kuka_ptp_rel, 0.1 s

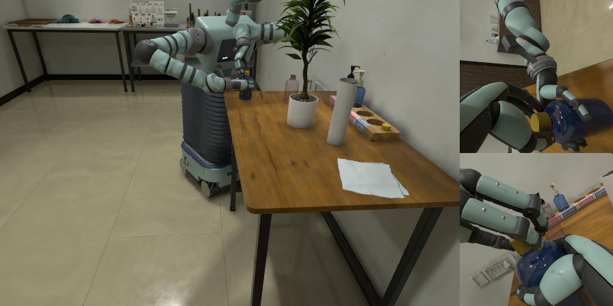R joints 69 88 -73 128 7 28 127, 418 -98 800, -49 84 -21, 86 50 0, 33, tips 16 17 102, 19 64 103, 5 62 105. L joints 119 24 -71 122 86 -111 81, 427 -117 852, 49 21 -85, -38 93 1, 29, tips 13 -19 104, 19 -62 105, 3 -60 106. Torso joints 70. Base. Camera 1462 -926 1180, -71 50 -49, 57 82 2

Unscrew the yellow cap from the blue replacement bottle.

R: GRIP(17.9)
L: PTP_REL {A1 -3.76, A2 1.97, A3 4.05, A4 -2.30, A5 3.73, A6 5.82, A7 -4.67}
L: GRIP(39.7)
L: SET_middle({middle_x 0.0, middle_y 1.9, middle_z 0.7})
